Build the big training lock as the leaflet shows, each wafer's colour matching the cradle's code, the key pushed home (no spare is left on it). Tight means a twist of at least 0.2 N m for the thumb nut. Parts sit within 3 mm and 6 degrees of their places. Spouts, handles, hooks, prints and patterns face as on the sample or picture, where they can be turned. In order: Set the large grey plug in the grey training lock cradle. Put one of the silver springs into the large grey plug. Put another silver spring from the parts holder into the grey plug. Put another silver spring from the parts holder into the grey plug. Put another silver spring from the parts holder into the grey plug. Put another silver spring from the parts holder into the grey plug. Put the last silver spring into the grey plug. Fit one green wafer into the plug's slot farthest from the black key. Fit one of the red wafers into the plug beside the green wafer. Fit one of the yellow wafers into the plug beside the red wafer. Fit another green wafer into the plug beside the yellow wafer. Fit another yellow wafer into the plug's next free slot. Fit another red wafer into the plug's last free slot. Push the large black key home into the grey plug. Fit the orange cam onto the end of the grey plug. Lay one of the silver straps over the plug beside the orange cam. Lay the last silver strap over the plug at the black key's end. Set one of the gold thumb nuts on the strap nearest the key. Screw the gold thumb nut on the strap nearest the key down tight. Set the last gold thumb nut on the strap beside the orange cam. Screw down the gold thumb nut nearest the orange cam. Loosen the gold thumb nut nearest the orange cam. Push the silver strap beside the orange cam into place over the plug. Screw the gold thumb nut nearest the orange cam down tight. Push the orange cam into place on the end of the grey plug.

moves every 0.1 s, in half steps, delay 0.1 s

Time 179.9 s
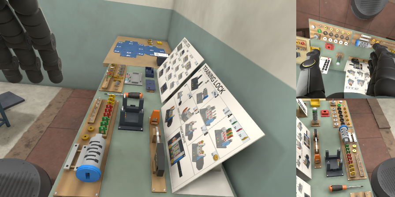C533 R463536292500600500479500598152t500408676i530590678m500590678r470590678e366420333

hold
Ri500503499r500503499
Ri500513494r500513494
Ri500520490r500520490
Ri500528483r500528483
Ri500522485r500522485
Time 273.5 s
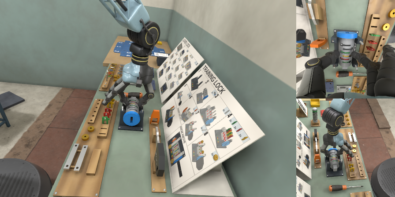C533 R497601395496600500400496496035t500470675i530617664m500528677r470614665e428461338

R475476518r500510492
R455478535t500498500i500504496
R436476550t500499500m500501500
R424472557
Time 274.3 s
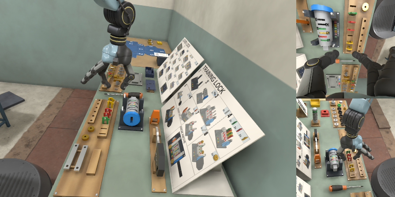C533 R473593413497600499400497496040t500468676i530625656m500531678r470624657e418448347

R481556515
R494572506
R500560500
R500538500502502499500
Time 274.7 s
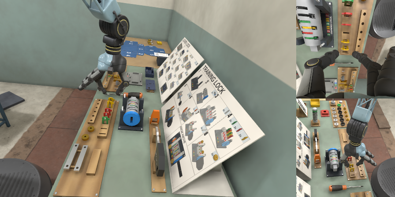C533 R470606415496600499400496496040t500468676i530625657m500531678r470624657e424454351

R500518500
hold
hold
hold
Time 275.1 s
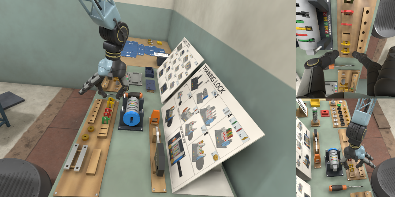C533 R470608415496600500400496497040t500468676i530625657m500531678r470624657e425455351

hold
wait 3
R500508500
R500518500
R500522500
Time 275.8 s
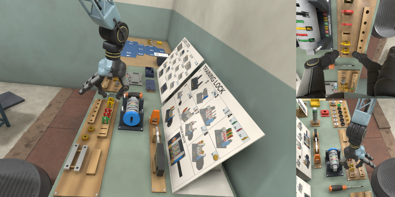C533 R470609415496600500400496497040t500468676i530625657m500531678r470624657e426456352

R499520498t500502500m500498500
R499512498t500505500m500495500
Rm500495500
R500500500t500505500m500495500
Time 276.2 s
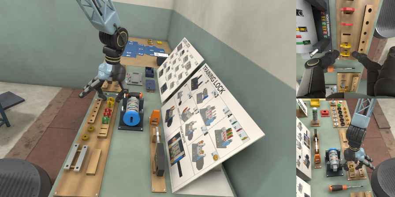C533 R470613415496600500400496497034t500470676i530625657m500528678r470624657e427457352

Rt500505500m500495500
Rt500505500m500495500
Rt500503499i500499501m500495498r500499501
Rt500507498i500496504m500488496r500494505
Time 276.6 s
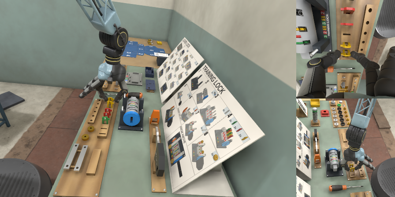C533 R470613415496600500400496497027t500474676i530625657m500524679r470624657e427457352

Rt500510496i500492507m500483493r500493506
R500498500t500511496i500491507r500492506
R500482500t500512496i500492507m500483494r500492506
R500466500i500492506r500492506
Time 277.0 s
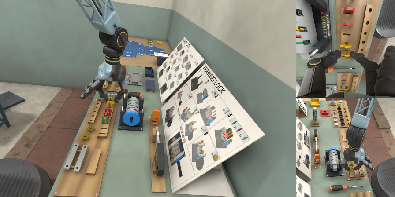C533 R470613415496600500400496497024t500475676i530616664m500522677r470616664e427457352

R499466498498506501500i500492505r500492505
R500476500498514501500i500492505r500492505
R501476502498534501500i500493504r500492505
R500470500496554500500i500493504r500492505
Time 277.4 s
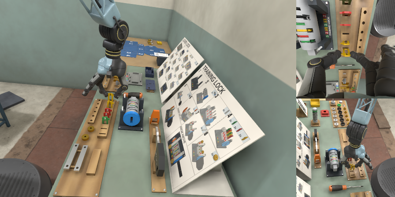C533 R470606415496600499400496505024t500475676i530607670m500522677r470607670e423452353

R503464496494570501500i500493504r500492505
R508466494493580504500
R517472484494584506500i500496502r500497501
R522482477494584506500
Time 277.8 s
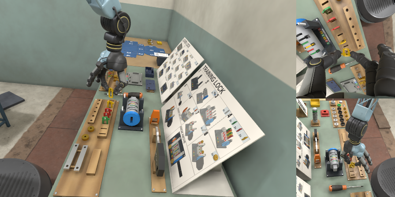C533 R472599414494600498418496557024t500475676i530600674m500522677r470599675e418447358

R530488471494586506500
R530492468495586507500i500498501r500497501
R532492467498584508500
R531492465499584507500
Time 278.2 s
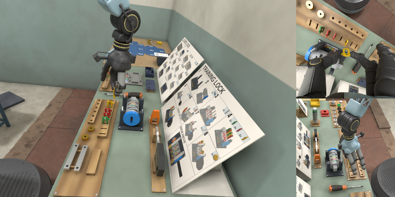C533 R478596407488599500470496595024t500475676i530598675m500522677r470596676e418447360

R531492465499584507500
R531492465501584506500
R530492466502584508500
R529492464504584507500
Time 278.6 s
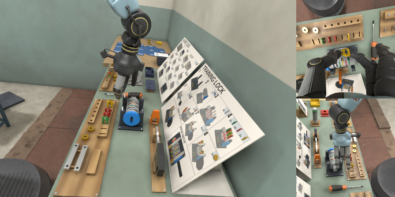C533 R484595400485598509534496594024t500475676i530597676m500522677r470595676e418447358

R529492464505584504500
R529492464505586504500
R528492467507584505500
R529492469508582502500
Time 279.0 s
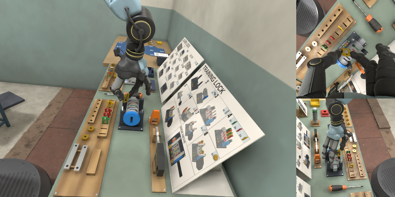C533 R491593393491597521584497553024t500475676i530597676m500522677r470595676e416446355

R523492472507570501500
R517496477504554500500
R510506485503534501500
R505512493502516499500
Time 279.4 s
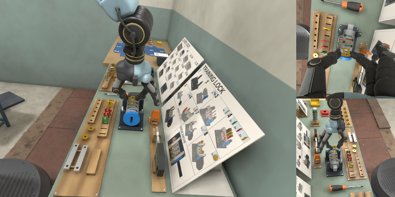C533 R496592387501596527600496508024t500475676i530597676m500522677r470595676e414444354

R502510499502506499500
hold
hold
hold
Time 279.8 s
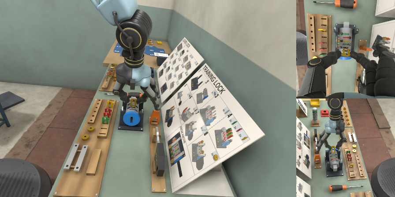C533 R497593387503596528600496503024t500475676i530597676m500522677r470595676e415444353

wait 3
R497502499500502500500
R496506500502504499500
R496506502
R498506501
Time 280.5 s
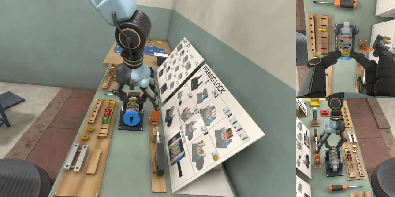C533 R496594387504596529600496501024t500475676i530597676m500522677r470595676e415444353

R501504502
R501504502
hold
hold
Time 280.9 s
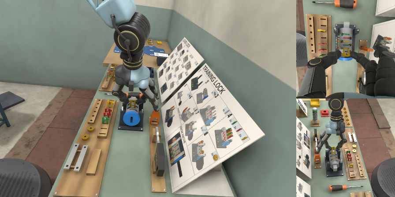C533 R496595387504596529600496501024t500475676i530597676m500522677r470595676e415445353

hold
R499498507487500500500e494494528
R499498514474500498500
R500500521470500498500e491494577
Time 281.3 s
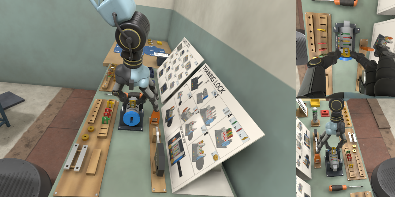C533 R496595388504598520600496502024t500475676i530597676m500522677r470595676e414444359

R499504519472500499500t500509497i500499500m500488496e493500581
R499508512477500499500t500503499m500496499e497504574
R499512512481500499500t500499500i500501500m500501500e500508559
R501522506488500499500i500501500
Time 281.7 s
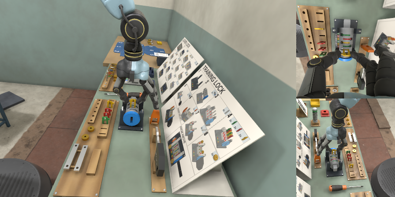C533 R496597391505600503600495502026t500474676i530596676m500524678r470595676e413444373

R500528500t500499500
R500524500t500499500m500500499
R500514500t500497500m500502500
Rt500496500m500503500
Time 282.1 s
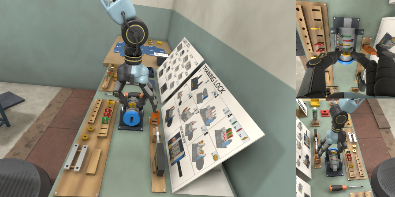C533 R496602391505600501600495502029t500473676i530597676m500525677r470595676e416447376

R500502500
Ri500513492m500502500r500514492
Ri500520487r500517491
R500498500i500520487m500501500r500517490
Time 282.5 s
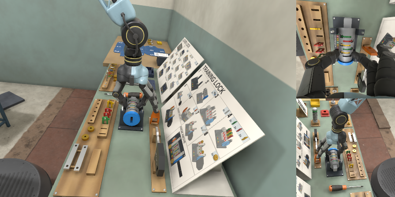C533 R496602391505600501600495502035t500469676i530607670m500528678r470605671e416447376

R499488498500498500500i500515489r500515490
R497480499500492500500t500498500i500509493m500502500r500513490
R489482501500476500500i500506495m500503500r500510492
R483490502498458501500r500506495
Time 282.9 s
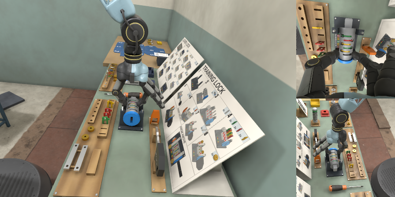C533 R495599392505600502599495511038t500468676i530623659m500529678r470622659e414445374

R474492502498438501500
R467492502500422500500i500501499
R464492501500414500500
R464492501500414500500
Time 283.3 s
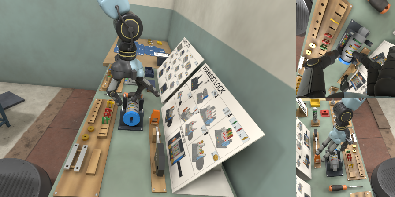C533 R488597392504600503578495562040t500468676i530624657m500531678r470625657e412442366

R465492503500414500500
R465492503499412503500
R465494503499412503500
R466494504500414500500
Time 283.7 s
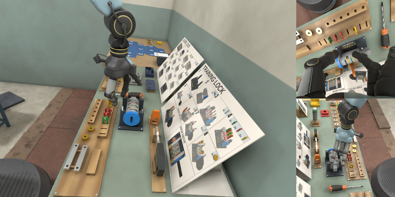C533 R481596393501600504523496597040t500468676i530625657m500531678r470625657e410440356

R463492504500414500500
R465492503498414501500
R472498503499414503500
R477508503501414502500
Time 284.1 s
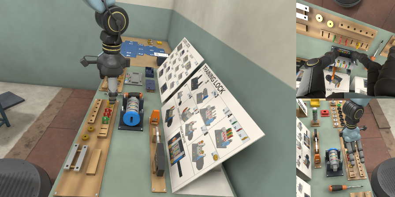C533 R473594394498600503458496591040t500468676i530625657m500531678r470625657e409440348

R485520501500414500500
R494528501500414500500
R498534501500414500500
R500536500500416500500
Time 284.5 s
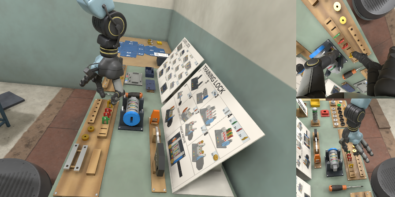C533 R471600394497600501411496545040t500468676i530625657m500531678r470625657e415446341

R498532501500424500500
R500528500500436500500
R500526500500460500500
R500522500500480500500
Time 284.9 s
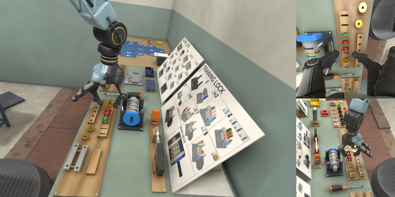C533 R471607394496600500400496500040t500468676i530625657m500531678r470625657e420452336

R500512500
hold
hold
hold
hold
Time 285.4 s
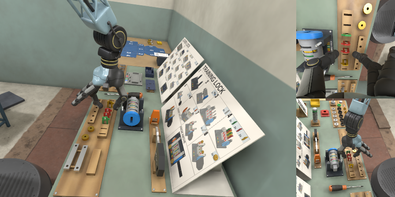C533 R471608394496600500400496497040t500468676i530625657m500531678r470625657e421453336

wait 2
R500510500
R500520500
R500522500
R500518500t500502500m500499500
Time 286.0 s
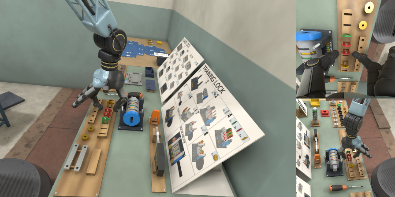C533 R471612394496600500400496497040t500468676i530625657m500531678r470625657e423455337

R500512500t500505500m500495500
R500506500m500492500
Rt500505500m500496500
Rt500505500m500496500
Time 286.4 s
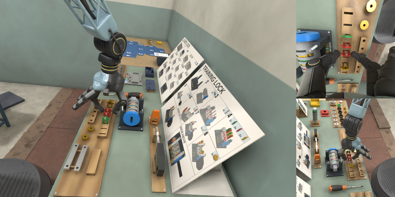C533 R471613394496600500400496497030t500472676i530625657m500525678r470625657e424456337

Rt500505500m500496500
Rt500502499i500499501m500496499r500499501
Rt500506498i500494505m500489497r500495504
Rt500510496i500493506m500483494r500493506
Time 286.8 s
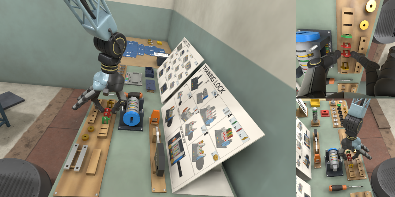C533 R471613394496600500400496497026t500474676i530623658m500524678r470623658e424456337

R500498500i500492506r500493506
R500482500t500512496i500492506m500483494r500492506
R500466500i500492506r500492506
R498462501498500501500i500492505r500492506
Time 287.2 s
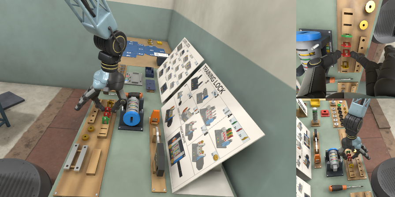C533 R471609394496600500400496497024t500475675i530613666m500523678r470614666e422454336

R501468502496500500500i500492505r500492505
R510466502493500499500i500492505r500492505
R518458500488500499500i500492505
R540460499484500500500i500492505r500494503
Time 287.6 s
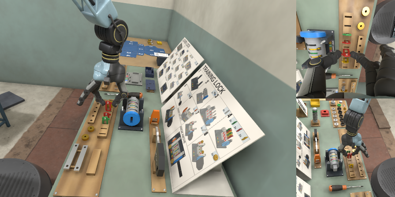C533 R473601394497600494400497497024t500475675i530604672m500523678r470605672e419450339

R565468499480500501500e520516530
R580472498478500501500i500496502r500495502e531528533
R584470496478500498500i500499500r500495502e532528542
R572472498481498499500i500499500r500495502
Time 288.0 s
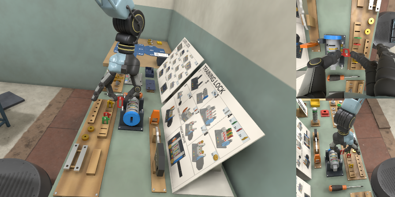C533 R489594393497598480400496497024t500475675i530597676m500523678r470598675e424454346

R554482499486500499500t500511497i500499500r500496502
R535498497490500498500i500497501
R515508499
R504508500
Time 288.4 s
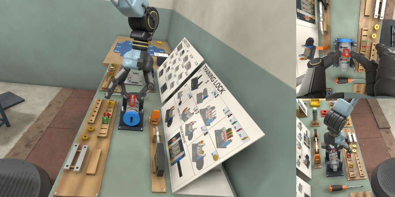C533 R497593392496596472400496497024t500475676i530595676m500523678r470595676e428458351

R500502500499500498500
hold
hold
hold
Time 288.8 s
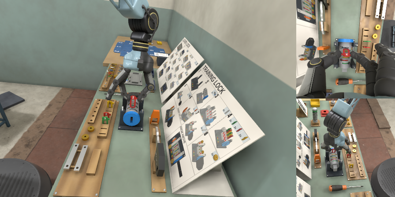C533 R497593392497596472400496497024t500475676i530595676m500523678r470595676e428458351

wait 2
R502504499499500503500
R504508498
R504508498499498503500
R500506500
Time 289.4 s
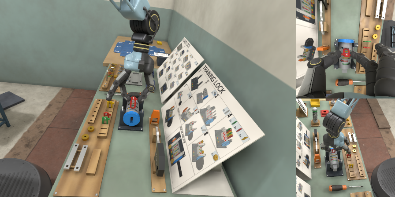C533 R498595392496596471400494496024t500475676i530595676m500523678r470595676e429460351

R500504500500500500500
R499504498
hold
hold
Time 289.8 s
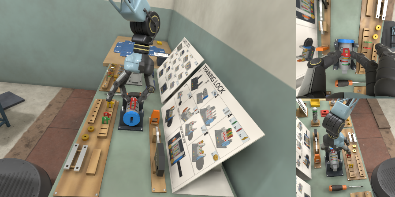C533 R498595392496596471400494497024t500475676i530595676m500523678r470595676e429460351

hold
R501500493512500501500
R501500486525500500500
R500500479530500502500
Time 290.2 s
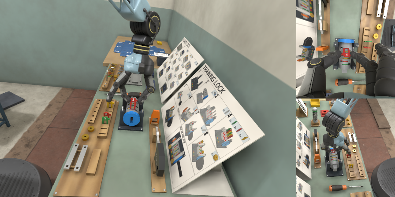C533 R498595391496598480400495496024t500475676i530595676m500523678r470595676e428459345

R500502482529500503500t500508497m500487495
R502508487523500501500t500503499m500495499
R501512488518500500500t500499500m500501500
R499516494512500501500
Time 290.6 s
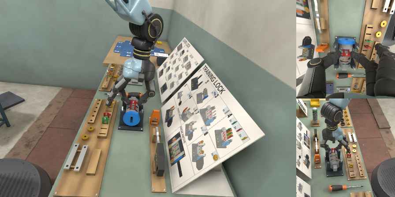C533 R498597388495600497400494495026t500475676i530595676m500524678r470595676e427461333

R499516498t500499500
R500512500t500499500m500500499
R500508500t500497500m500502500
Rt500496500m500504500
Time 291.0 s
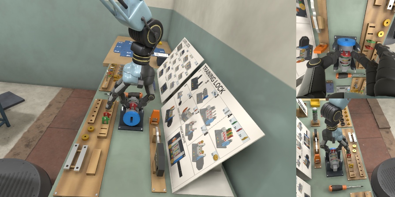C533 R498600388494600499400494495029t500473676i530595676m500525678r470595676e428462331

Rm500503500
Ri500514492r500515492
Ri500517491r500520489
R500498500i500517490r500523485
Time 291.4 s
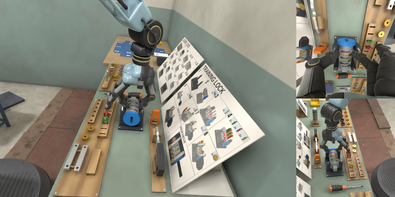C533 R498600388494600499400494495035t500470676i530605671m500528678r470606671e428462331

R500486500i500515490r500515489
R500474500i500513490r500511492
R503472494i500510492r500506495
R508478482i500506495r500504497
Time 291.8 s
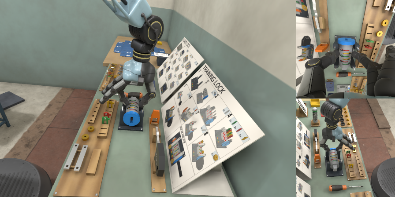C533 R498595387495600499400494495035t500470676i530622659m500528678r470622659e426460331

R519490460
R531502440500502500500r500501499
R543510420
R549510408
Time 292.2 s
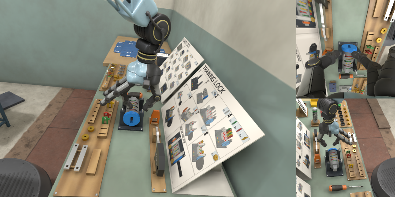C533 R506595373494600499400494496035t500470676i530625657m500528678r470622659e426463325

R549510406r500503497
R549510406
R548512407
R547510409501502497500e506536456
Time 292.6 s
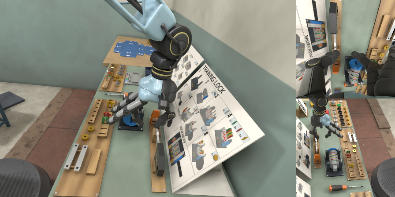C533 R516597355494600499400494496035t500470676i530625657m500528678r470622659e428470316

R542510421
R534508436
R521514464
R508518485
